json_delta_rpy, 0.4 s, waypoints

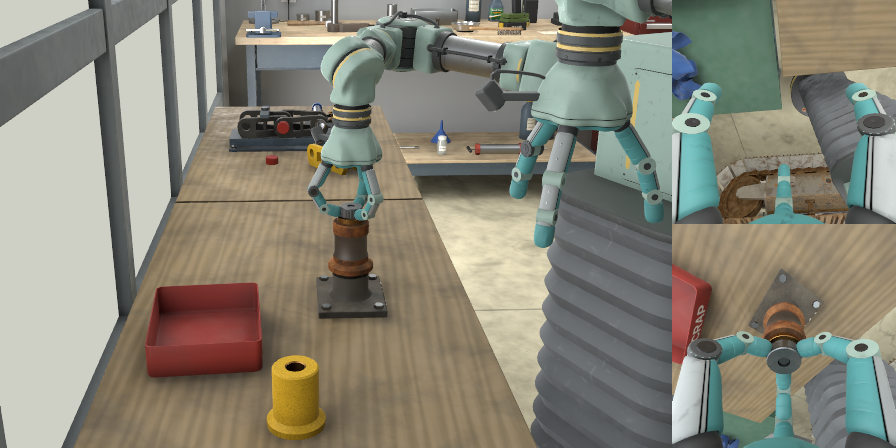R 395 -361 999, 0 0 -100, -94 35 0, 30, tips 0 -23 132, 20 12 132, -20 11 132. L 421 151 1172, 0 0 -100, 0 -100 0, 142, tips 0 82 147, 71 -41 147, -71 -41 147. Base. Camera 1002 746 1448, -44 -83 -34, -89 46 0

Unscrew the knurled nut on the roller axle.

{"right": {"position": {"x": -0.4, "y": -1.1, "z": 0.6}, "rotation": {"roll": 0.0, "pitch": 0.0, "yaw": 63.2}, "grip": 0.11, "thumb": {"thumb_x": 0.0, "thumb_y": 18.1, "thumb_z": -12.0}, "index": {"index_x": -24.1, "index_y": -15.9, "index_z": -21.0}, "middle": {"middle_x": 25.9, "middle_y": -13.1, "middle_z": -20.1}}, "left": {"position": {"x": -0.1, "y": 0.0, "z": 0.3}}, "base": {"forward": -0.2, "left": -0.1, "turn_left": 0.0}}
